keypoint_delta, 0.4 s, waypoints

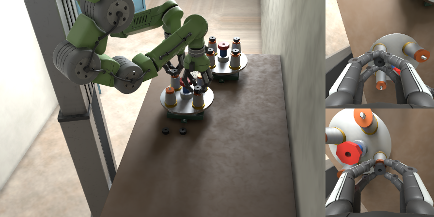R 65 809 1120, 0 100 0, 89 0 -46, 18, tips 18 -17 147, 18 17 147, -18 18 147, -18 -17 147. L -20 812 1251, 0 100 0, 96 0 -28, 0, tips 19 4 145, 18 -5 146, -18 -5 145, -18 5 145. Base. Camera 960, -5 63 78, 100 8 0

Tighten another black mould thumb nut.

R500500500504500497496500502t500500500i500500500m500500500r500500500 L500499500488501488514501514t499495497i500512494m500509495r500491495
